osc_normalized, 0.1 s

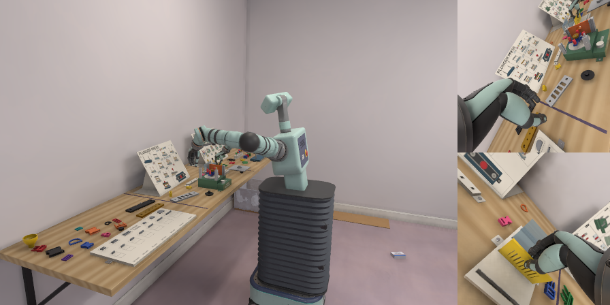R 621 -272 68, 0 0 -100, 100 0 0, 0, tips 13 34 105, 20 46 105, 5 46 105. L 465 387 251, 0 0 -100, -88 48 0, 23, tips 12 -22 105, 20 -57 105, 6 -57 105. Base. Camera -334 1812 687, 38 -90 -22, -92 -39 1

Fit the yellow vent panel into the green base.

[-0.002, 0.002, 0.039, 0.000, 0.000, 0.000, 1.00, 0.000, 0.000, 0.000, 0.000, 0.000, 0.000, 0.000, 0.000, 0.000, 0.000, 0.000, 0.000, 0.000, 0.000, 0.000, 0.44, 0.000, 0.000, 0.000, 0.000, 0.000, 0.000, 0.000, 0.000, 0.000, 0.000, 0.000, 0.000]
